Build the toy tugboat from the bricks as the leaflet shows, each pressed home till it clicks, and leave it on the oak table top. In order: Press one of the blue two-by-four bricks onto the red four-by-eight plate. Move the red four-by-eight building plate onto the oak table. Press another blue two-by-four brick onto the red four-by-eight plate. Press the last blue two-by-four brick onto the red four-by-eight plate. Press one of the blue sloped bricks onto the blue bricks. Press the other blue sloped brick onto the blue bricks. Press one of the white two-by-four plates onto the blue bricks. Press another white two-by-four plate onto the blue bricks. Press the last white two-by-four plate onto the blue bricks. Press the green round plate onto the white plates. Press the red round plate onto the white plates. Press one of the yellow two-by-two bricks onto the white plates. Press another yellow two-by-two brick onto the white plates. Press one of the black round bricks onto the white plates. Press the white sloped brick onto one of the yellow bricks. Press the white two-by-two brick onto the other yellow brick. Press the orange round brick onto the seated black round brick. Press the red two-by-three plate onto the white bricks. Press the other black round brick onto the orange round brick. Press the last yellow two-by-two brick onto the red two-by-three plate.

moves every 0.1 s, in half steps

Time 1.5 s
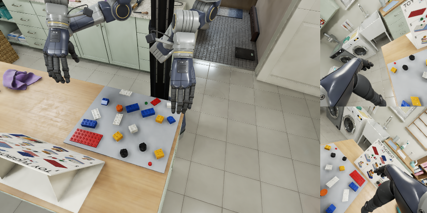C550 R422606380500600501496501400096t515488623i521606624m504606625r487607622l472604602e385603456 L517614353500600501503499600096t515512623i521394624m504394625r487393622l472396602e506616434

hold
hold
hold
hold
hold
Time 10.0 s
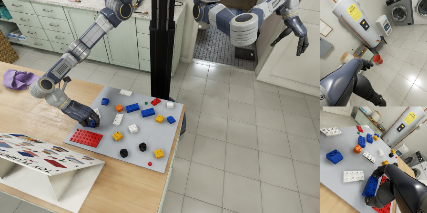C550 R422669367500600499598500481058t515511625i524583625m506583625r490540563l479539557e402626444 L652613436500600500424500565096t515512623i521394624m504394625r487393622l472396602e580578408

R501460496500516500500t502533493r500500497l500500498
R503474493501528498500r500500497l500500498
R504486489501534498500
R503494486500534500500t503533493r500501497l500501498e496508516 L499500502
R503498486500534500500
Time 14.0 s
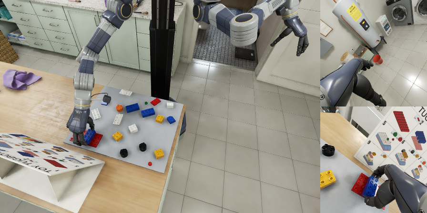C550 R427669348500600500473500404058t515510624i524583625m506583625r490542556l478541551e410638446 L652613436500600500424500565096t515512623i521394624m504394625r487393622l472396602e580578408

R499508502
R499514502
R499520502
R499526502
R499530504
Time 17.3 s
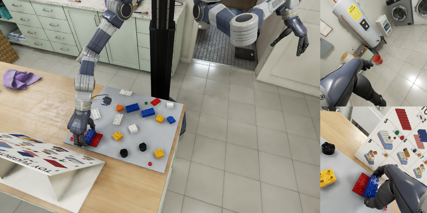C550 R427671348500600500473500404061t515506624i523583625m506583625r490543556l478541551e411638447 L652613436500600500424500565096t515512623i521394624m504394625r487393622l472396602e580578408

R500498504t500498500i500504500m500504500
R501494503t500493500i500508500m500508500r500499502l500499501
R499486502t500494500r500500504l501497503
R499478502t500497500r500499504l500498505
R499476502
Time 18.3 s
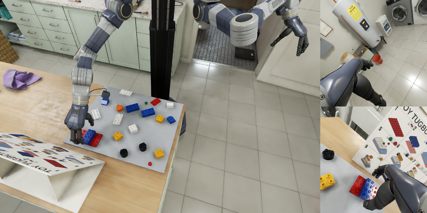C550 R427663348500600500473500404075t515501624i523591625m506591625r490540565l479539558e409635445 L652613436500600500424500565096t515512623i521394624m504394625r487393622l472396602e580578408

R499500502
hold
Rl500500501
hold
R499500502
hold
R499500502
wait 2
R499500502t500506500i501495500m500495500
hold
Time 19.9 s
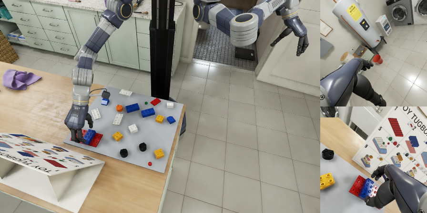C550 R427664348500600498473498404054t515512624i524581625m506581625r490540566l478539560e409636446 L652613436500600500424500565096t515512623i521394624m504394625r487393622l472396602e580578408

R499498502t500504500i500495500m500496500
Rt500504500i500495500m500496500
R499500502498500499500t500504500i500495500m500496500
R501500503497500501500t500504500i500495500m500496500
R501500503497500501500t500504500i500495500m500496500
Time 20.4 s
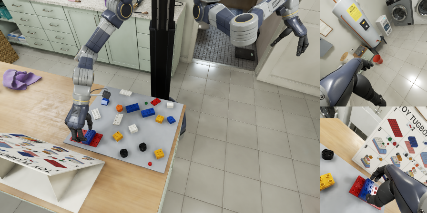C550 R427664348499600497473496404041t515518624i524573625m506575625r490540566l478539560e409637447 L652613436500600500424500565096t515512623i521394624m504394625r487393622l472396602e580578408

Rt500504500i500495500m500496500
R499500502498500499500t500504500i500495500m500496500
Rt500504500i500495500m500496500
R499500504497500501500t500504500i500495500m500496500
Rt500504500i500495500m500496500
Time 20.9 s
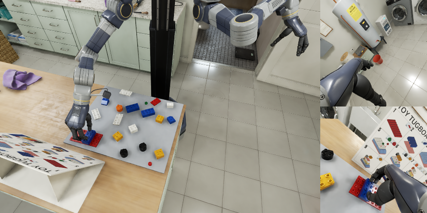C550 R427664348499600495473495404028t515524624i524565625m506569625r490540566l478539560e409637447 L652613436500600500424500565096t515512623i521394624m504394625r487393622l472396602e580578408

R501498503497500501500t500504500i500495500m500496500
Rt500504500i500495500m500496500
R499500502498500499500t500504500i500495500m500496501
R499500502498500499500t500504500i500495500m500496501
R499500504497500501500t500504500m500496500
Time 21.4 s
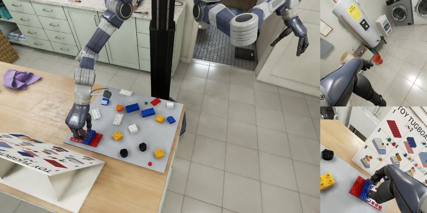C550 R427664348498600493473493404015t515530624i524557626m506562626r490540566l478539560e409638448 L652613436500600500424500565096t515512623i521394624m504394625r487393622l472396602e580578408

Rt500504500m500494500
Rt500504500m500494500
R501502503t500505500
R501508503t500505500
R499516502t500502499i500498499m500498499r500500499
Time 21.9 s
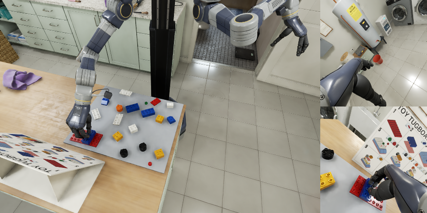C550 R427665348498600493474492404005t516536624i524556625m506556625r490540566l478539560e410639449 L652613436500600500424500565096t515512623i521394624m504394625r487393622l472396602e580578408

R499522502t500506498i499496499m500496498r500501498l501500499
R499530502500500500500t499502500i500501500m500501500r500501500l501500500
R499538504t500504499i499500500m500501500
Rt500509497i500498499m500499499r500500499l500501499
Rt501513496i499495499m500496499r500500497l500500497
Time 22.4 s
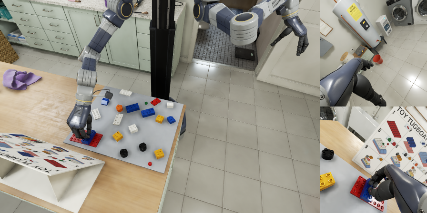C550 R427666348498599489474489404004t515535624i523555624m506554624r490541565l479539559e410640450 L653614436500600499424500565096t515512623i521394624m504394625r487393622l472396602e579578408

R497524503
R499512504t501515495i499494499m500496499r500500497l501500497
R499502504t501513495i499495498m500499499r500500497
R499492504t501510496i499496498m500501500l501501498
Rt500504499i501500500m500502501r500500497l500500498e493490495
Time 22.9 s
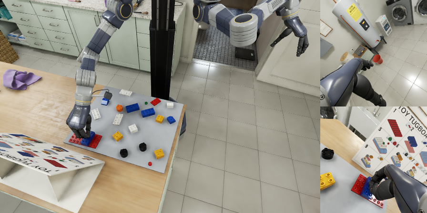C550 R427665348498600492474492404000t516542622i523552624m506551623r491541561l479540555e410640449 L652613435500600500424500565096t515512623i521394624m504394625r487393622l472396602e579578408

R499490504t499495502i501504501m500505502r500500505l500500504
hold
Rl500500504
Rt500493501i500506501m500506501l500500502
R500498500t500486501i500514501m500514501
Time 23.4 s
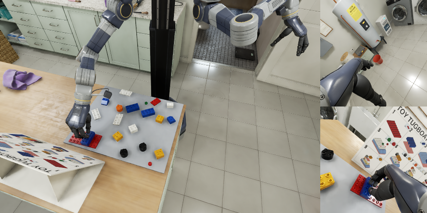C550 R427665348498600492474492404009t515535624i524559625m506559625r491541566l479539559e409639449 L652613436500600500424500565096t515512623i521394624m504394625r487393622l472396602e580578408

R499494502t500479500i500519500m500520500
R499492502t500475500i500522500m500523500
R499490502t500475500i500524500m500524500
R501490503
R501488503
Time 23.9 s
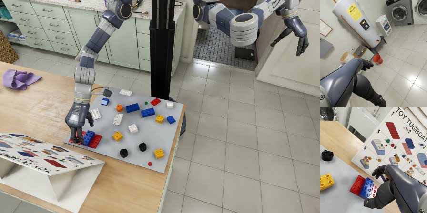C550 R427662348498600492474492404075t515502625i524591626m506591626r491541566l479539560e409638448 L652613436500600500424500565096t515512623i521394624m504394625r487393622l472396602e580578408

R499488502
R499488502
R499488502
R499488502
R497490501
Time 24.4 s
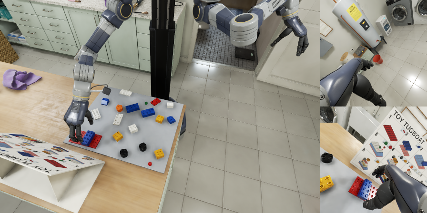C550 R427659348498600492474492404077t515500625i524592626m506592626r491541566l479539560e408637447 L652613436500600500424500565096t515512623i521394624m504394625r487393622l472396602e580578408

R498496499503500499500
R499500497505500498500
R499498497505498498500
R498498499504498500500
R496500499
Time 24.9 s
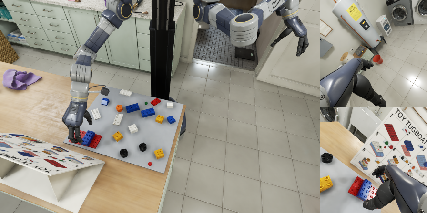C550 R426659347499600496474496403077t515500625i524592626m506592626r491541566l479539560e408635445 L652613436500600500424500565096t515512623i521394624m504394625r487393622l472396602e580578408

R498500499503500499500
R498500499503500499500
R498502499503500499500
R498504499503500499500
R498506499503500499500
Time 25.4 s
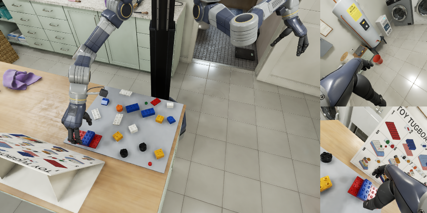C550 R426660347500600499474499403077t515500625i524592626m506592626r491541566l479539560e408634444 L652613436500600500424500565096t515512623i521394624m504394625r487393622l472396602e580578408

R500506500
R499506502
R499506502
R499506502
R501506503
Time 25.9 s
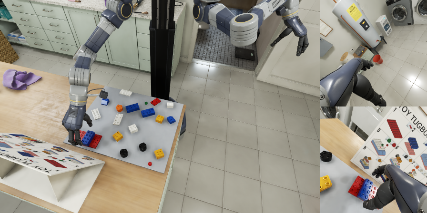C550 R426662346500600500474500403077t515500625i524592626m506593626r491541566l479539560e409634444 L652613436500600500424500565096t515512623i521394624m504394625r487393622l472396602e580578408

hold
hold
hold
R501502503
R501508503500498500500
R501518503
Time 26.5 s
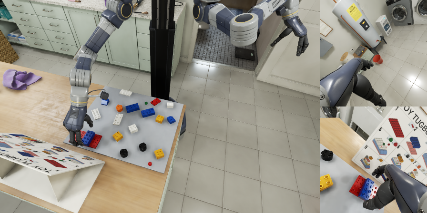C550 R426664347500600500475500403077t515500625i524592626m506593626r491541566l479539560e409635444 L652613436500600500424500565096t515512623i521394624m504394625r487393622l472396602e580578408

R499526502
R499526502
R499520502e499502502
R501512503
R499506502
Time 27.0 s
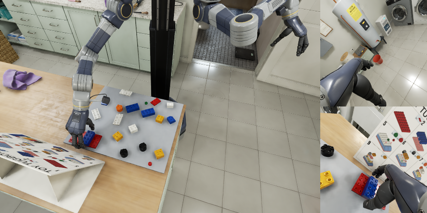C550 R426670347500600500475500403077t515500625i524592626m506593626r491541566l479539560e410637446 L652613436500600500424500565096t515512623i521394624m504394625r487393622l472396602e580578408

R499502502
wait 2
Rt500503500i500497500m500496500
Ri500496500m500495500
Rt500503500i500496500m500495500
Rt500503500i500496500m500495500
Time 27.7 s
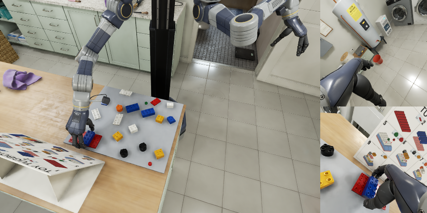C550 R426670347500600500475500403070t515503625i524589626m506588626r491541566l479539560e410637446 L652613436500600500424500565096t515512623i521394624m504394625r487393622l472396602e580578408

Rt500503500i500496500m500495500
Rt500503500i500496500m500495500
Rt500503500i500496500m500495500
Rt500504500i500496500m500495500
Rt500499500i500495500m500500499
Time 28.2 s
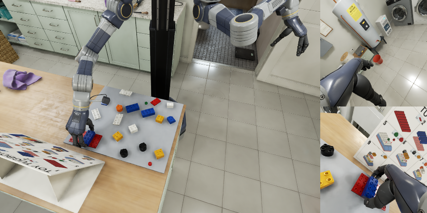C550 R426670347500600500475500403061t515506625i524583626m506582626r491541566l479539560e410637446 L652613436500600500424500565096t515512623i521394624m504394625r487393622l472396602e580578408

Ri500495500
Rt501511500m500494499r499500499l500500499
Rt502526498i499492499m500488498r499500497l500500497
Rt502535495i499487498m500484497
Ri499486498r500500497l501500497
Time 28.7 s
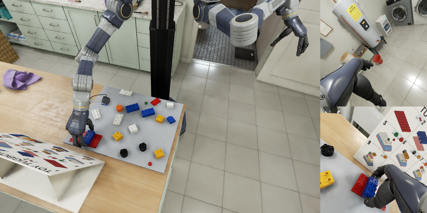C550 R426670347500600500475500403058t515508625i524581626m506581625r490540563l479539557e410637446 L652613436500600500424500565096t515512623i521394624m504394625r487393622l472396602e580578408

Rt502533494i499484497m500483496r500500497l501501498
Rl501501498
Rr500500497l500500498
R499496502
R501478503m499483496r500501497l500500498
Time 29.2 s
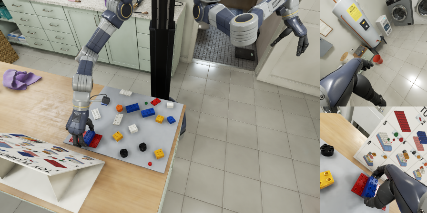C550 R426670347500600500475500403058t515508625i524580625m507580625r490540560l479540554e410637446 L652613436500600500424500565096t515512623i521394624m504394625r487393622l472396602e580578408

R498460506500502500500
R482460530500506500500
R466468555500510500500r500501498l500501498
R452482576500514500500
R445494586500516500500e486526570
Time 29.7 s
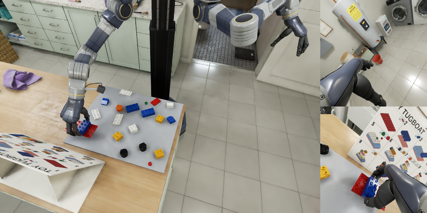C550 R420661357500600499468499405058t515508625i524580625m506580625r490542556l478541551e407639453 L652613436500600500424500565096t515512623i521394624m504394625r487393622l472396602e580578408

R441500591502516501500r500502499l500501500e490526576
R441502591503516499500e499528575
R443502592501516498500e508530574
R443500592500516500500e514528574
R443500592502518501500e520524570
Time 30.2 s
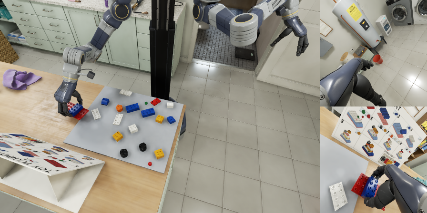C550 R404661381500600499454499411058t515508625i524580625m506580625r490544556l478542551e407647474 L652613436500600500424500565096t515512623i521394624m504394625r487393622l472396602e580578408

R444502590502516501500e526524566
R449512583502514501500e533524558
R456524569500512500500e539524549
R473536541500508500500
R490540520
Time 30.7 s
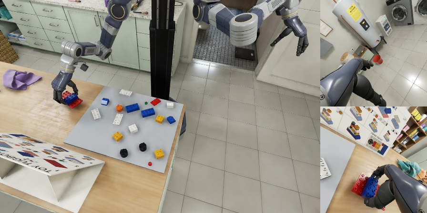C550 R391666400500600498443499418058t515508625i524580625m506580625r490544556l478542551e417654490 L652613436500600500424500565096t515512623i521394624m504394625r487393622l472396602e579578408

R497530507502502501500
R499518502
R499510502
R499506502
R499504502
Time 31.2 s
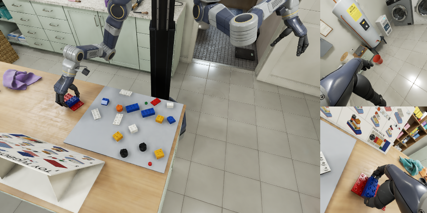C550 R391672401500600499442499418058t515508625i524580625m506580625r490544556l478542551e421656491 L652613436500600500424500565096t515512623i521394624m504394625r487393622l472396602e579578408

R499504502
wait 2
R499500502t501517499i499492499m500491498
Rt500499500i500499500m500499500
Rt500499500i500501500m500501500
Rt500498500i500503500m500503500
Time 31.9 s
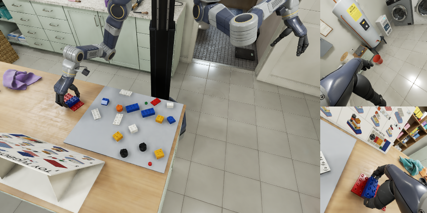C550 R391672401500600499442499418061t515505624i524581625m506581625r490544556l478542551e422656491 L652613436500600500424500565096t515512623i521394624m504394625r487393622l472396602e579578408

R501498503t500498500i500504500m500504500
R501492503t500494500i500509500m500509500r500499502l500499501
R499472502i500509500m500509500r500496504l501498505
R504454501500496500500t500497500m500507500r500499505l500499503
R520460497500484500500t499500500r500499503l501498503
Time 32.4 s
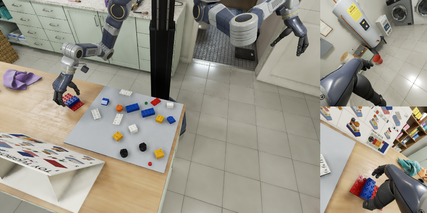C550 R391667401500600499443499418078t515499624i524592625m506592625r490541560l478540555e418655490 L652613436500600500424500565096t515512623i521394624m504394625r487393622l472396602e579578408

R538476495500472500500t500501500r500501504l501498503
R547488495500466500500t500501500e490492505
R548496493501466498500r500500503l500500502
R548498493501464498500l500500501
R550500493498464499500r500500502l500500501
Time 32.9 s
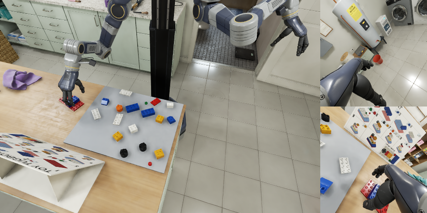C550 R403663399500600500471500404077t515500624i524592625m506593625r490541564l479539558e415653490 L652613436500600500424500565096t515512623i521394624m504394625r487393622l472396602e579578408

R550500493498464499500r500499502l500500501
R550500493500464500500
R550498493500464500500l500501501
R548498493500464500500e481490493
R548500493500464500500
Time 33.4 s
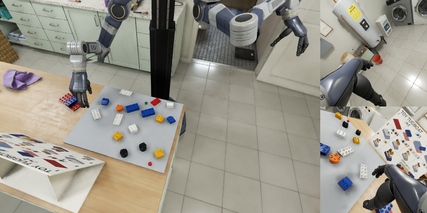C550 R417663397500600500506500400077t515500624i524592625m506593625r490540566l478539559e413652489 L652613436500600500424500565096t515512623i521394624m504394625r487393622l472396602e579578408

R550500493501464498500
R550500493501464498500
R548500493500464500500
R548498493498464499500
R550498493498464499500
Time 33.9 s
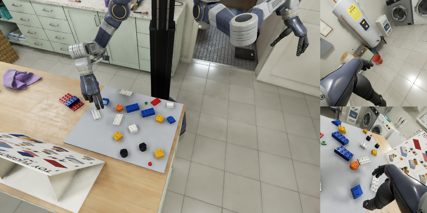C550 R431663394500600500540500408077t515500624i524592625m506593625r490540566l478539560e409649484 L652613436500600500424500565096t515512623i521394624m504394625r487393622l472396602e580578408

R550500493500464500500
R550500493500464500500e479482471
R547498495500464500500
R547498495501464498500
R550500493501464498500
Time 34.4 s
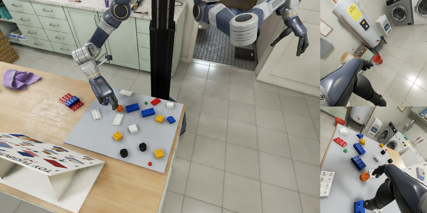C550 R445663392500600500569500427077t515500624i524592625m506593625r490540566l478539560e405645475 L652613436500600500424500565096t515512623i521394624m504394625r487393622l472396602e580578408

R550500493498464499500
R548500493498464499500
R548498493500464500500
R550498493500464500500
R550498493500466500500
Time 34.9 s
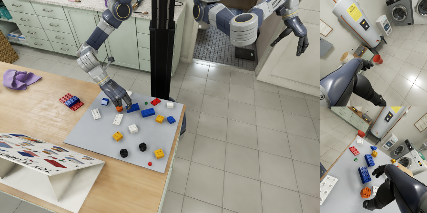C550 R458663390500600500590500456077t515500624i524592625m506593625r490540566l478539560e404641463 L652613436500600500424500565096t515512623i521394624m504394625r487393622l472396602e580578408

R550500493500466500500
R548500493498464499500e505478448
R548498493499464497500
R547498495501464498500
R549500495500464500500
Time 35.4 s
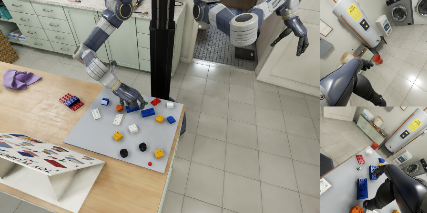C550 R472663387500600500599500489077t515500624i524592625m506593625r490540566l478539560e407636448 L652613436500600500424500565096t515512623i521394624m504394625r487393622l472396602e580578408

R550500493498464499500
R548498493498464499500
R548498493500466500500
R545500494500468500500
R538500495500470500500
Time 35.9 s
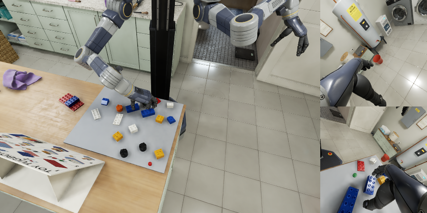C550 R486663385500600500598500522077t515500624i524592625m506593625r490540566l478539560e415630434 L653613436500600500424500565096t515512623i521394624m504394625r487393622l472396602e580578408

R527508497500478500500
R518514498498486499500e515492482
R508510501
hold
R499500504500500500500
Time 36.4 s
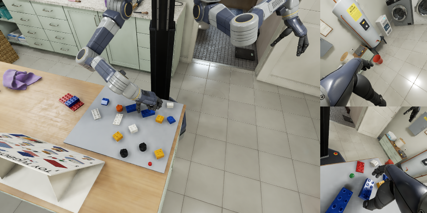C550 R490666384500600500594500534077t515500624i524592625m506593625r490540566l478539560e419628430 L652613436500600500424500565096t515512623i521394624m504394625r487393622l472396602e580578408

hold
R499502502
R499510502
R497518503
R497522503
R497520501
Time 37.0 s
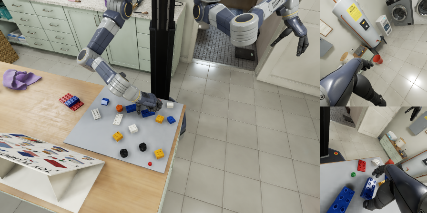C550 R490669385500600500594500534077t515500624i524592625m506593625r490540566l478539560e419630431 L653613436500600500424500565096t515512623i521394624m504394625r487393622l472396602e580578408

R499514502
R499508502
hold
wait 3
Rt500504500i500495500m500496500
Rt500505500i500494500m500495500
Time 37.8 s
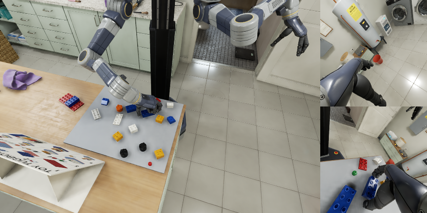C550 R490672384500600500594500534076t515501624i524591625m506592625r490540566l478539560e420631431 L653613436500600500424500565096t515512623i521394624m504394625r487393622l472396602e580578408

Rt500505500i500494500m500495500
Rt500505500i500494500m500495500
Rt500505500i500495500m500495500
Rt500504500i500495500m500495500
Rt500499500i499500500m500495500
